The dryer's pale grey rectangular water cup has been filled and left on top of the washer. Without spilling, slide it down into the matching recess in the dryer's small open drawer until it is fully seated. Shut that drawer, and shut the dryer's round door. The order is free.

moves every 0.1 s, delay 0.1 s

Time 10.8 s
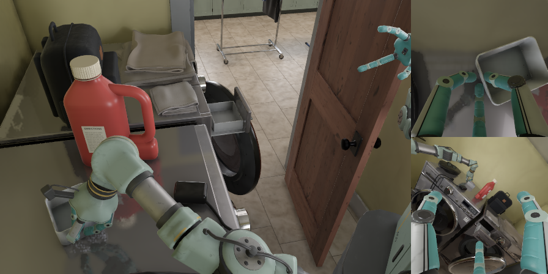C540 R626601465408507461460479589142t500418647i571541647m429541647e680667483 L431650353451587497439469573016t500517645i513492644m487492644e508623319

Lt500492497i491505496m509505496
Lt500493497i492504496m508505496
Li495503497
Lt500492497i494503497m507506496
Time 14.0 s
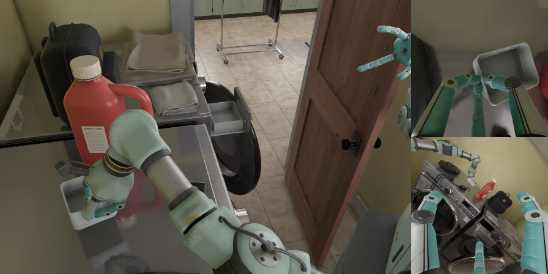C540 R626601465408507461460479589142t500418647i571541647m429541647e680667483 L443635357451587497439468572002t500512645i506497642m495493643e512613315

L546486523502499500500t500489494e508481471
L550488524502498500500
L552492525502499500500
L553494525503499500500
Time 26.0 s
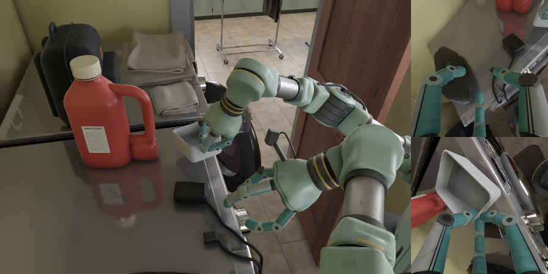C540 R500636409462591515551534421004t500487645i506506643m494504643e576616427 L517618346424564511515500599059t500537647i532481647m468481646e534591278

R506498518501502500500
R512497531502504500500
R516497540502506500500t500509495i496493497m505497497
R519496548502507500500
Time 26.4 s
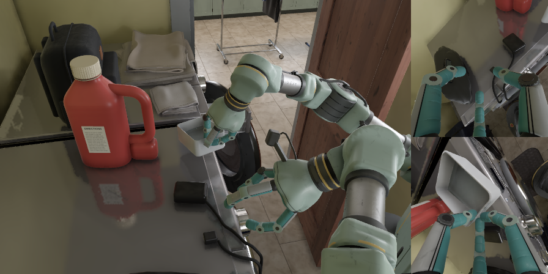C540 R505635420463591519546536419004t500487645i506506643m494504643e580615435 L517618346424564511515500599059t500537647i532481647m468481646e534591278

R520497552502508500500
R521498554502509500500
R521499554502510500500
R520502554503510500500
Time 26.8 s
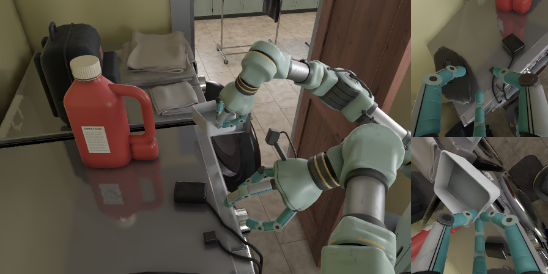C540 R514634440465590526536538415004t500487645i506506643m494504643e588614447 L517618346424564511515500599059t500537647i532481647m468481646e534591278

R518504554503510500500
R516507556503510500500
R513509557502510500500i497492497m505497498
R509512558502508500500
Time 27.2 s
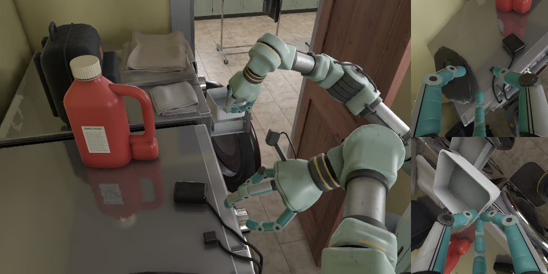C540 R520636457468589532526541413003t500487645i506506643m494504643e596616456 L517618346424564511515500599059t500537647i532481647m468481646e534591277

R504514557503506500500
R498518556503504500500
R493521553503502500500
R490524547
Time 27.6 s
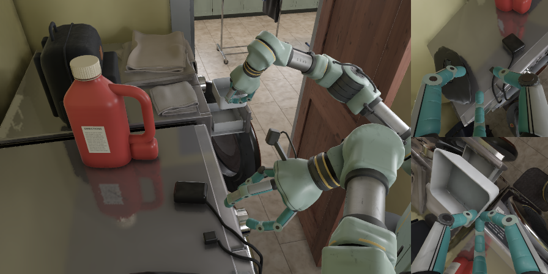C540 R521643478470588537521544412003t500487645i507505644m494504643e598621461 L517618346424564511515500599059t500537647i532481647m468481646e534591277

R489523538502500501500
R489519528502499501500
R491513519
R494506511
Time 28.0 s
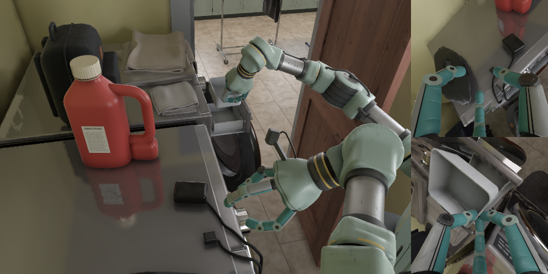C540 R518650489469587538521545413003t500487645i507505644m494504643e596626463 L517618346424564511515500599059t500537647i532481647m468481646e534591277

hold
hold
hold
Rt500510495i495493496
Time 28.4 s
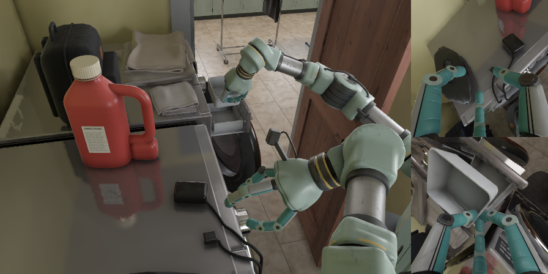C540 R518651489469587538521546414003t500487645i507505644m494504643e596627463 L517618346424564511515500599059t500537647i532481647m468481646e534591277

hold
hold
R496501503
R495501504
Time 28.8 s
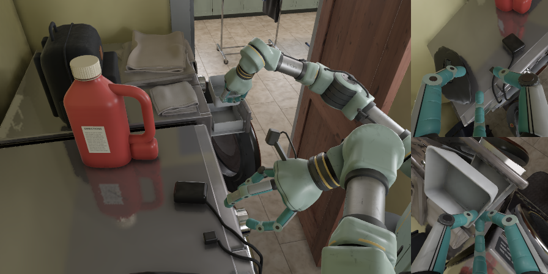C540 R518651490469587538521546414002t500488645i507505644m494504643e596627463 L517618346424564511515500599059t500537647i532481647m468481646e534591277

R494501504
hold
hold
hold
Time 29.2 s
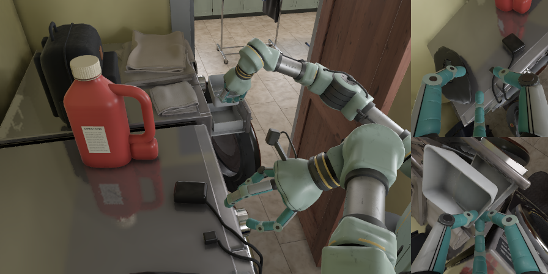C540 R517651490469587538521546414002t500489645i507505644m494504643e596627462 L517618346424564511515500599059t500537647i532481647m468481646e534591277

Rt500508496
hold
hold
hold
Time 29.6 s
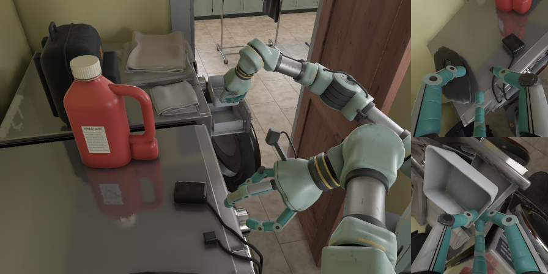C540 R517651490469587538521546414002t500488645i507506644m494504643e596627462 L517618346424564511515500599059t500537647i532481647m468481646e534591277

hold
hold
hold
hold
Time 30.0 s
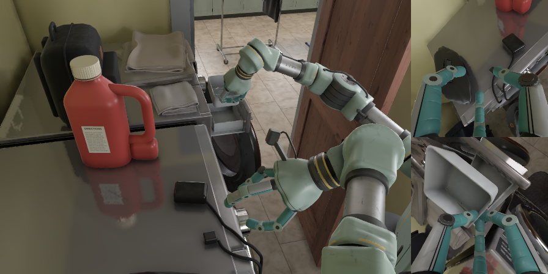C540 R517651490469587538521546414002t500489645i507505644m494504643e596627462 L517618346424564511515500599059t500537647i532481647m468481646e534591277

hold
hold
hold
hold
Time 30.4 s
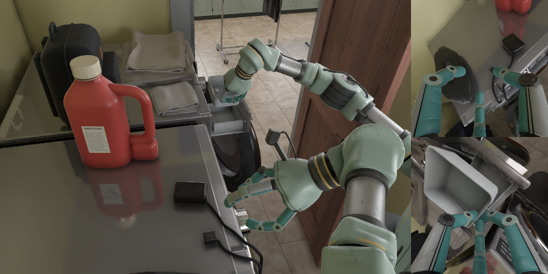C540 R517651490469587538521546414002t500489645i507506644m494504643e596627462 L517618346424564511515500599059t500537647i532481647m468481646e534591277

hold
hold
hold
hold
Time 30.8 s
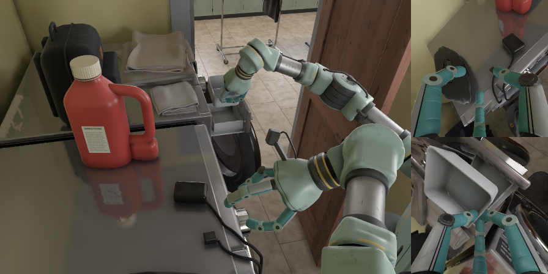C540 R517651490469587538521546414002t500488645i507506644m494504643e596627462 L517618346424564511515500599059t500537647i532481647m468481646e534591277

hold
hold
hold
hold
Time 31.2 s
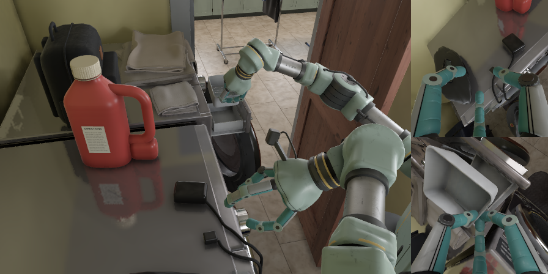C540 R517651490469587538521546414002t500488645i507506644m494504643e596627462 L517618346424564511515500599059t500537647i532481647m468481646e534591277

hold
Rt500508496i494493495m505496497
R497501503
R499506504
